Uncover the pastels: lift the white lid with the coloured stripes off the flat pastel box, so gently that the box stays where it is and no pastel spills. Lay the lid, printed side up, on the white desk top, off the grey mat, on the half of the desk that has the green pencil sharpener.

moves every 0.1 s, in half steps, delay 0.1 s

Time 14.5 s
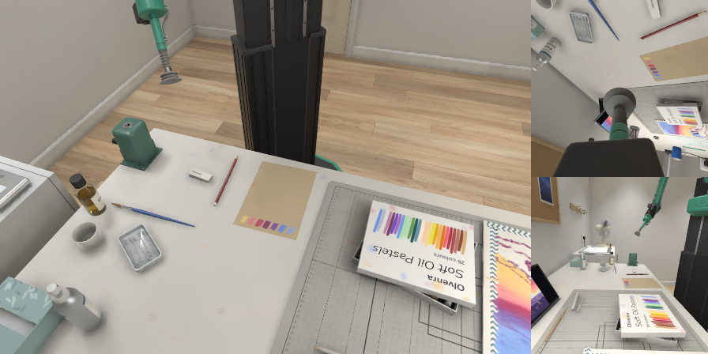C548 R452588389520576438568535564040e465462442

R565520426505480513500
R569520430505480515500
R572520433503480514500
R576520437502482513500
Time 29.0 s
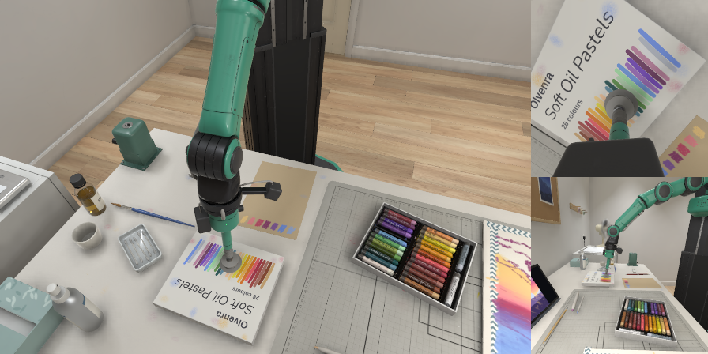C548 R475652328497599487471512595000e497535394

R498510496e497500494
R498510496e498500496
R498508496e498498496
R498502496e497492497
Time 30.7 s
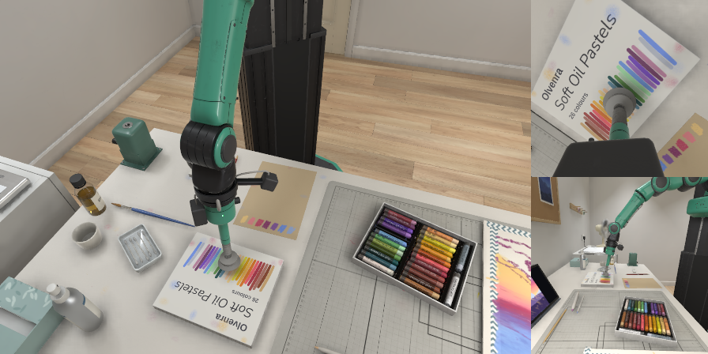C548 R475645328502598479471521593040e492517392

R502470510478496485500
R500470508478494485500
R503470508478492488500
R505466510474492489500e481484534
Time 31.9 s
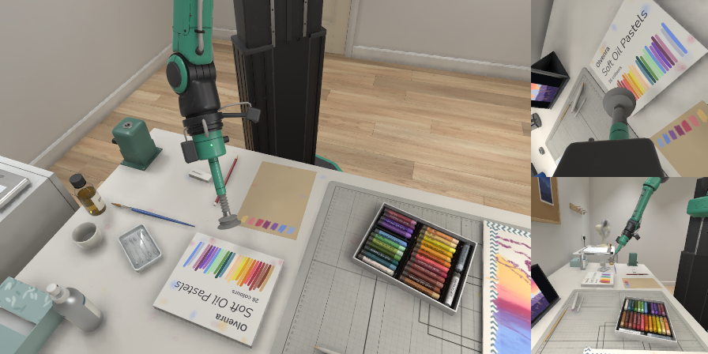C548 R477626334517578440467562572040e485502406

hold
hold
R502496504
R502494507
hold
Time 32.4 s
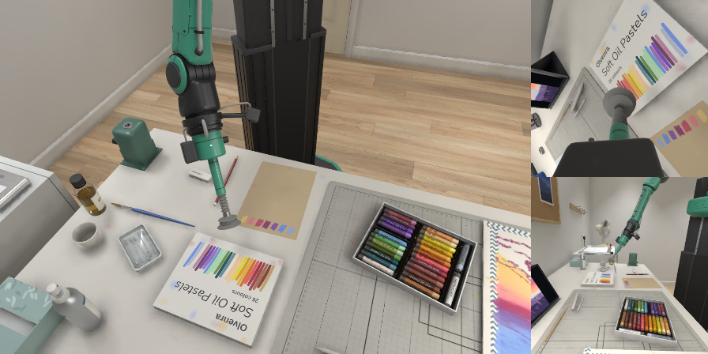C548 R477626334517578440467562572040e485501406

hold
R503500503
hold
hold
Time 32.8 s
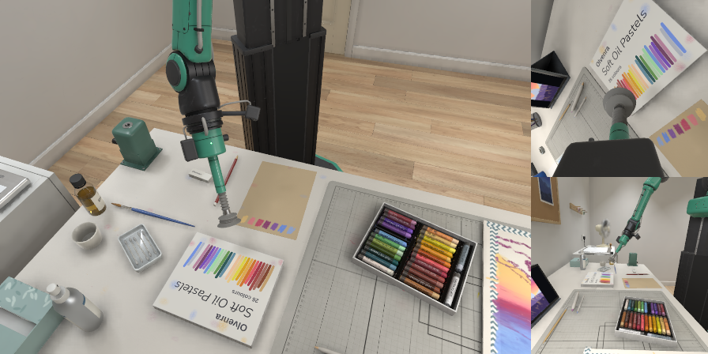C548 R477626335517579440467562572040e485501406

hold
hold
hold
hold
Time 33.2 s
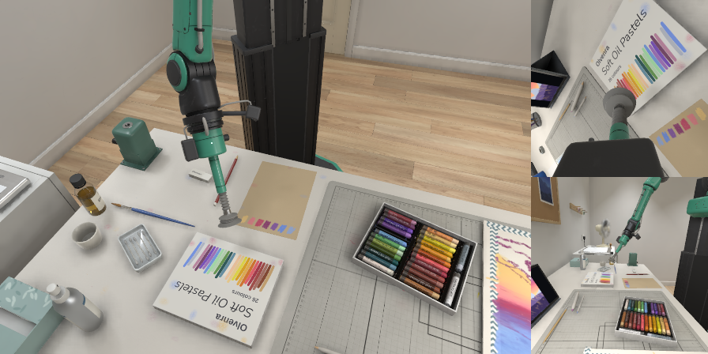C548 R477626335517579441467562572040e485501406

hold
hold
hold
hold
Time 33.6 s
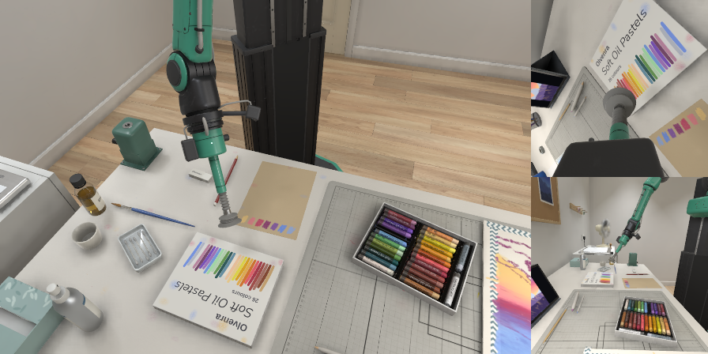C548 R477626335517579441467562572040e485501406

done
